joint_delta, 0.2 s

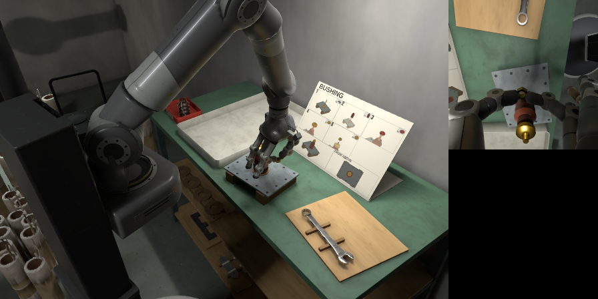R joints 35 43 32 112 -49 42 -152, 559 -75 159, 1 0 -100, -96 28 -1, 11, tips 0 -20 158, 30 105 172, 0 14 160, -30 95 176. Torso joints 888. Base. Camera -218 -651 885, 56 60 -58, 70 -71 -6

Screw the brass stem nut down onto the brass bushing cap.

R513461533494529559472489t500505498i500496502m500492497r500499500 B500500500
